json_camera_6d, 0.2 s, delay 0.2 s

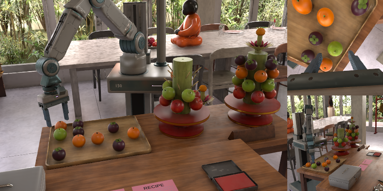R -349 101 1118, 7 94 33, -67 29 -68, 69. Base. Camera 590, -2 -93 -37
{"arm": {"position": [-0.349, 0.101, 1.118], "rotation": [0.737, 0.167, -0.655, -0.672, 0.289, -0.682], "gripper": 0.069}, "base": [0.000, 0.000, 0.000]}

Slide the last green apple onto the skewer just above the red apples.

{"arm": {"position": [-0.347, 0.136, 1.132], "rotation": [0.743, 0.166, -0.649, -0.665, 0.290, -0.688], "gripper": 0.069}, "base": [0.000, 0.000, 0.000]}
